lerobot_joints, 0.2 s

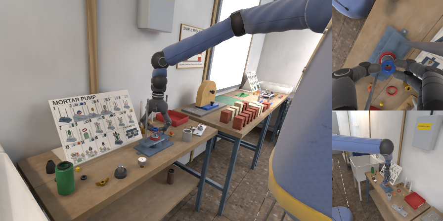R joints 92 40 -120 98 -61 -2 117, 750 -277 100, 0 0 -100, 87 50 0, 27, tips 0 -26 159, 15 24 160, -15 23 160. Torso joints 806. Base. Camera 149 402 528, 59 -74 -33, -76 -65 9
{"j1.pos": 92.2, "j2.pos": 40.0, "j3.pos": -120.4, "j4.pos": 98.0, "j5.pos": -61.1, "j6.pos": -2.5, "j7.pos": 116.9, "grip.pos": 18, "thumb_x.pos": 0.0, "thumb_y.pos": -26.3, "thumb_z.pos": 158.8, "index_x.pos": 15.2, "index_y.pos": 23.7, "index_z.pos": 160.4, "middle_x.pos": -15.2, "middle_y.pos": 23.4, "middle_z.pos": 160.2, "t1.pos": 806.1, "forward.pos": 0.0, "left.pos": 0.0, "turn_left.pos": 0.0}

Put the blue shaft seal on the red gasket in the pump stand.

{"j1.pos": 92.0, "j2.pos": 40.1, "j3.pos": -120.4, "j4.pos": 98.1, "j5.pos": -60.9, "j6.pos": -2.8, "j7.pos": 116.9, "grip.pos": 8, "thumb_x.pos": 0.0, "thumb_y.pos": -23.2, "thumb_z.pos": 157.5, "index_x.pos": 15.2, "index_y.pos": 20.5, "index_z.pos": 159.2, "middle_x.pos": -15.2, "middle_y.pos": 21.1, "middle_z.pos": 159.3, "t1.pos": 806.2, "forward.pos": 0.0, "left.pos": 0.0, "turn_left.pos": 0.0}
